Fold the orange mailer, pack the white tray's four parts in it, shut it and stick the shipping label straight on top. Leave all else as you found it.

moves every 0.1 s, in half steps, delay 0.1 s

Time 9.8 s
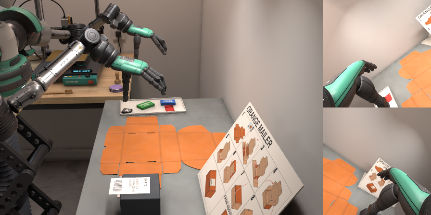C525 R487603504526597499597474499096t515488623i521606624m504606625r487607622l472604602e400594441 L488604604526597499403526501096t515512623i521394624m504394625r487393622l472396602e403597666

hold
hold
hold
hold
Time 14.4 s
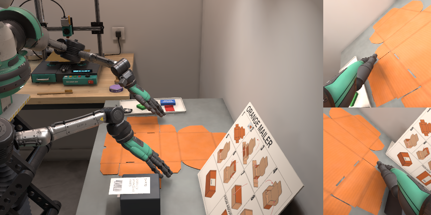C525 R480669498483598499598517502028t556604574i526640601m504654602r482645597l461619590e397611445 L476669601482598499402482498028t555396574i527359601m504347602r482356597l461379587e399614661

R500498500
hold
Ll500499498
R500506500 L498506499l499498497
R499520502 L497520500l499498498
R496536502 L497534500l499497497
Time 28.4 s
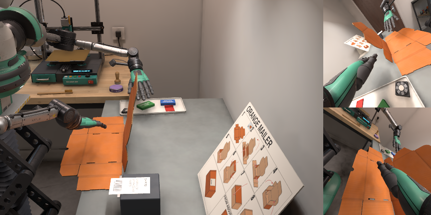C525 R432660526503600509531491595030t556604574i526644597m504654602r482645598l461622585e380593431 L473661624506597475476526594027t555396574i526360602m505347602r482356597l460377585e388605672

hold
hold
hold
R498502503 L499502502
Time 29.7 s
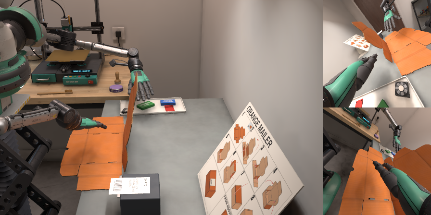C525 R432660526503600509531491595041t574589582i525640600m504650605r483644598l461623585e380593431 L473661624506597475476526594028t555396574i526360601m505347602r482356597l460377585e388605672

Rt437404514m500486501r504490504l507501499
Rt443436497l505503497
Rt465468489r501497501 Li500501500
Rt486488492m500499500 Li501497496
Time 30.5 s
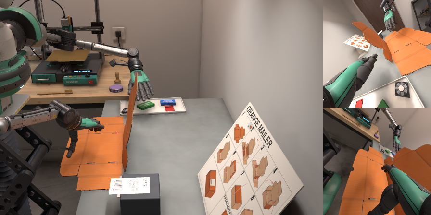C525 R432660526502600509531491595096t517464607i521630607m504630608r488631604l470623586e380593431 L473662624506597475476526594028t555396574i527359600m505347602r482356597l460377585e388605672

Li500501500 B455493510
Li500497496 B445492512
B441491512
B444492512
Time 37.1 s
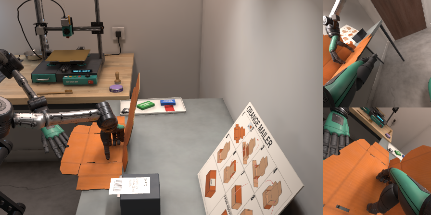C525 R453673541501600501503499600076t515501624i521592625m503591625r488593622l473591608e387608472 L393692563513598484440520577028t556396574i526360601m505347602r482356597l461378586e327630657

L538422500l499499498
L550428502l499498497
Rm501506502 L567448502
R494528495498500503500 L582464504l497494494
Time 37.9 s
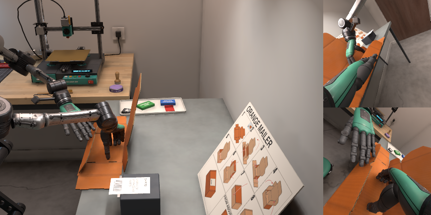C525 R453673541502600501504499600075t515502625i521592625m503592626r488593622l473591608e387608471 L415675564513598484440521578028t556396574i526359601m505347602r486357599l459376584e342628655

L506564502r495499499l501503504
Rm502502500 L498576503r495501501l500501501
Rt502504500i500497500m501498500 L498572503m499501502r494502502l500504504
Rt503510501i500494501m501496500 L498560503m500502503r494504505l500504505
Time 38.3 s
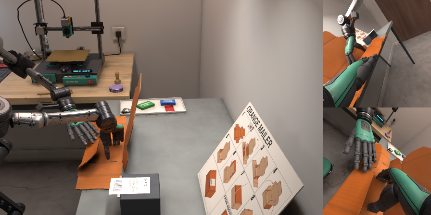C525 R452673541502600501504499600076t512502625i521592625m503594625r488593622l473591608e387608472 L418683564521596480442529576030t556396574i526359601m504342596r486348589l460373580e340630654

Rt503516500i500492500m501494500 Lm500506508r493506508l499505506
R501528493t503514500i500493500 Lr494508510l499506506
Rt503512500i500494500m501495500 Lm501507509r494509512l499506507
Rt503508500i500498500m500498500 Li500501500m502508510r495510513l500507507
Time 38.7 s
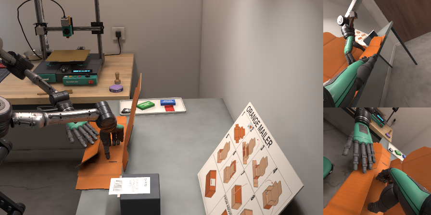C525 R452673540501600500503500600069t513505624i521589625m504591625r488593622l473592608e387608472 L418684563523595479443531576031t556396574i526359601m503341595r482348587l459373580e339631653

Rt502503500i500500501m500500501 L501542506511498524500i501497496m502509511r495511514l500507507
Rt502500500i500501500 Lm502510511r495512515l500507506
Rt502499500m500501500 Lm502510512r495513515
Rt502498501i500502500 Lr496514516l501506506
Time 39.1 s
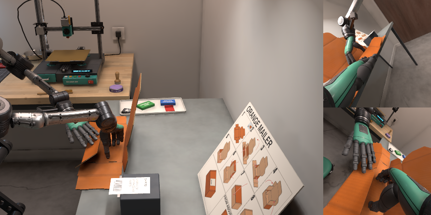C525 R452673540501600500503499600068t513507624i521589626m504590625r488593622l473592608e387608472 L418684563523595478443532576030t556396574i527359601m504343597r482348588l459374580e339631653

Rt502497500 Li500497496m502510512r496516518l500505505
Li500501500l500505506
Rt502496500i500503500m500501501 Li500497496r496517519
Lm501511512r496518520l500506507
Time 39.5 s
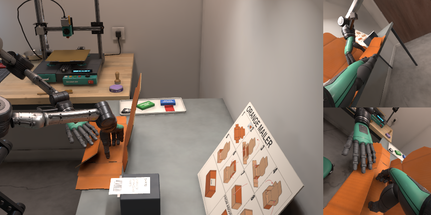C525 R452673541501600501503499600068t513506624i521588626m504591625r488593622l473592608e387608472 L418684563523595477443532576029t556396574i526361602m504343598r482349589l459374580e339631654

Lr497519520
Rm500501500 Lm501512512r497521521l501506508
Lm501513513r497522522l501506508
Li500501500m501514513r497522522l501506508
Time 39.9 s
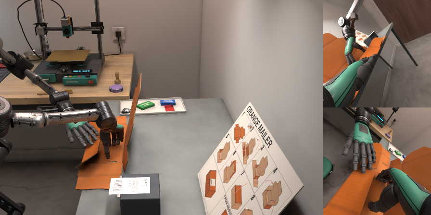C525 R452673541501600500503500600068t513506624i521589626m504591625r488593622l473592608e387608472 L418683563524594477443532576028t556396574i526360601m506346601r482351592l460376583e339631654

Li500497496m500513513r497523522
Lm500513512r497524522l501506507
Rt502496500 Lm499513512r497525523l501507508
Lr498526523
Li500501500m498511511r498526523
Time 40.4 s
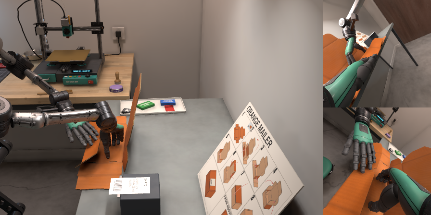C525 R452673541501600500503500600068t513507624i521589626m504591625r488593622l473592608e387608472 L418683563524594477444533576028t556396574i526359600m506348603r482352593l460377585e339631654

Li501497496r498527523l501507507
Lm498510510r498528524
Lm497510509r498529524
Li500497496m497509508r499529523
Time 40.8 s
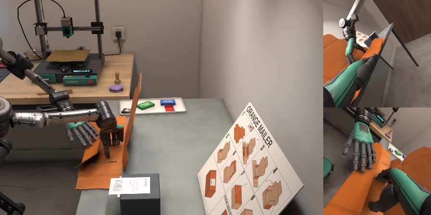C525 R452673541501600500503500600068t513507624i521589626m504591625r488593622l473592608e387608472 L418683563524594477444533576027t556396574i527359601m506349605r482353595l460378586e339630654

Lm497508508l501505505
Li500501500r499529523
Li500497496m497507507r499529523
Ll502504504
Lm497507506
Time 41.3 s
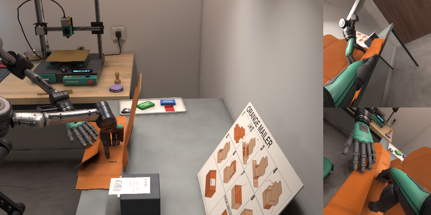C525 R452673541501600500503500600068t513507624i521589626m504591625r488593622l473592608e387608472 L418683563524594477444533576027t556396574i526360601m505349605r481353595l460378586e339630654

Lm496506506
L498536512i501497496m496505505r500530523
L496512512i500501500m496505505
L497486510i501497496m497505504l500502503
L495466509r499527520l499500501
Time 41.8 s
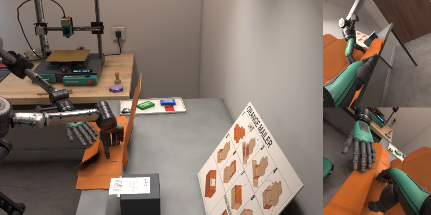C525 R452673541501600500503500600069t514506624i521589626m504591625r488593622l473592608e387608472 L417681563521595479443529577025t556396574i526361602m503351607r483358601l462382590e340629655

L473454512m501497497r498525516l499497496
L436452516507498513500i500497496m502494495
L414460537508502512500i500501500m502494495r498504502l499497496
L412474568511506512500i500497496m502497497r500484491
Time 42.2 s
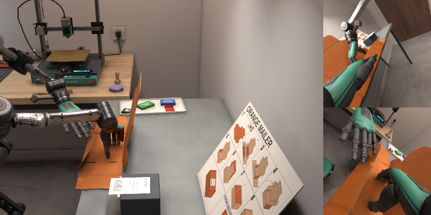C525 R452673541501600501503499600069t515506624i522589626m504591625r488593622l473592608e387608472 L408671565514597483441522578027t556396574i526359601m503349604r482385619l461379587e336623662

L419486592513510513500r501477485l500499499
L423490600511512512500m500499498r501480485
L443494578508508509500m500500499r500488490
L472498539i500501500r500492492
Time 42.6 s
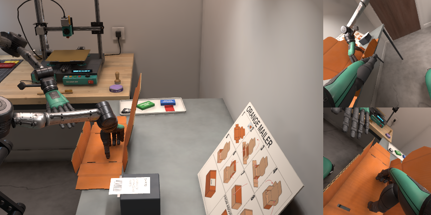C525 R452673541501600501503499600069t515506624i521589626m504591625r488593622l473592608e387608472 L391667584508599490445513583028t556396574i526359600m504347602r483361604l460377585e326600675

L495502509i500497496
hold
hold
L503502500502500501500i501497496
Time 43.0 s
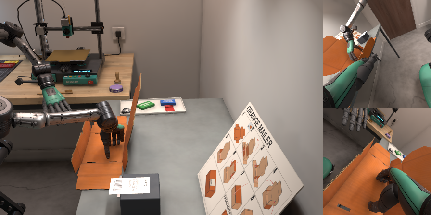C525 R452673541501600501503499600069t515506624i521589626m504591625r488593622l473592608e387608472 L389667586506599490445511583028t555396574i526360601m504347602r483355598l460377585e325598675

hold
Lt512509506i500502502m500502503r500500501
Lt523535522i497515513m500514512r501506507l501501502
Lt511565540i495527520m500528519r503515514l504506508
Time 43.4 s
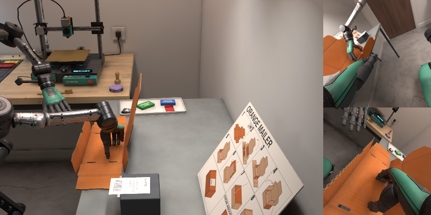C525 R452673541501600501503499600069t515506624i521589626m504591625r488593622l473592608e387608472 L389667586506599491445511583029t559398575i526360602m504347603r482355597l460377585e325598675

Lt475585543i496526516m500534516r504528519l508513513
Lt445580528i498517509m500527511r503524514l509514513
Lt453551509m500517505r502517509l506509507
Lt470526498m500510502r501512504l504506504
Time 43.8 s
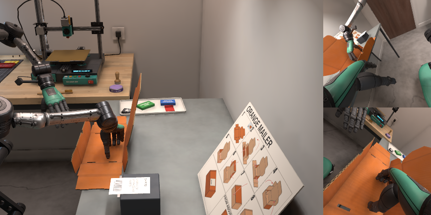C525 R452673541501600501503499600069t515506624i521589626m504591625r488593622l473592608e387608472 L389667586506599491445511583091t536496626i521393624m504386624r487384618l469391599e325598675

hold
Lt493505499
hold
hold
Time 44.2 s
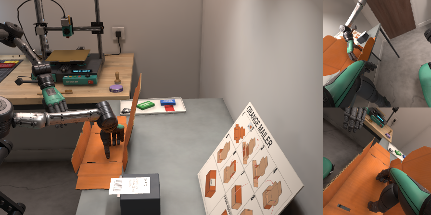C525 R452673541501600501503499600069t515506624i521589626m504591625r488593622l473592608e387608472 L389667586506599491445511583096t517512623i521394624m504394625r487393621l472396602e325598675

R491486495498510503500e496484473 L536506526505518504500t499498501i500506501m500502500r500503500l500501501
R484446495495522503500t500493500i500507499m500505500r500503500l499505498 L567510551507536503500t499492501i500512501m500508500r500509500l500505503
R486432502495542503500t500487499i500512499m500511500r500510500l499510495 L585506563507548503500t499488501i500515501m500512500r500513500l500508504
R486452504493558505500t500483497i500516497m500516499r500512499l499514493 L575504560506546505500t500486501i500513500m500512500r500513500l500508504
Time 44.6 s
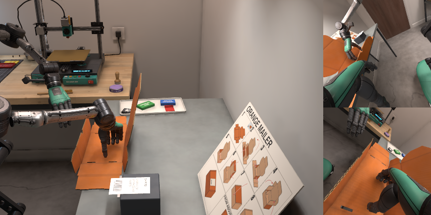C525 R451667540499600498513502599079t515501624i521594625m504594625r488595622l472595607e386602464 L398669593503600494459507591092t515508624i521404625m504399625r487400621l472399604e330602674

R488474506492566507500i500512497r500511498 L548502539505532504500i500511500m500512500r500513500l500508503
R492480507489568507500m500507499r500507498l500507496 L520500516502514501500i500505500m500512500r500506500l500507503
R492486507489568507500t500497499r500504499l500503498 Lt500497498i500504500m499505500r500505500l500509502
R492488507491568508500e509472505 Lt500493499i500502500m499504500r500504500
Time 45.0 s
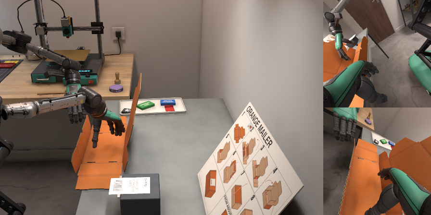C525 R449662541494600494550508586096t515486622i521608622m504608624r488608620l472606601e386598460 L406669600500600496476504597066t515496625i521416625m505413625r487413621l472408608e335606671

R495490506490568510500 Lt500493500i500506500
R498490509490568513500l500502499 Lt500499500i500501500
R500494510490568515500 Lt500497500i500501500
R501496508490568515500l500501499 Lt500499500i500497500
